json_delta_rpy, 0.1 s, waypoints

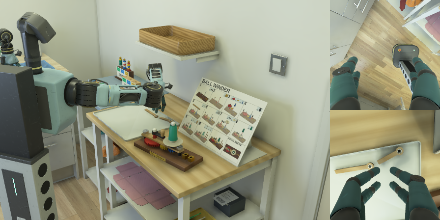R 555 -348 875, 4 -5 -100, -71 -70 0, 19, tips 18 -18 131, 19 18 131, -19 18 131, -19 -18 131. L 302 370 1046, 0 0 -100, 0 -100 0, 112, tips 19 66 131, 19 -66 131, -19 -66 131, -19 66 131. Base. Camera -1065 -976 1620, 86 31 -40, 34 -94 0

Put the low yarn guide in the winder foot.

{"right": {"position": {"x": 1.5, "y": -8.5, "z": -10.5}, "rotation": {"roll": 0.7, "pitch": 0.7, "yaw": 39.6}, "index": {"index_x": 0.0, "index_y": 0.1, "index_z": 0.0}, "middle": {"middle_x": 0.0, "middle_y": 0.4, "middle_z": -0.1}, "ring": {"ring_x": 0.0, "ring_y": -0.1, "ring_z": -0.1}}, "left": {"position": {"x": 0.7, "y": 0.0, "z": -0.2}}, "base": {"forward": -0.1, "left": -0.2, "turn_left": 0.0}}
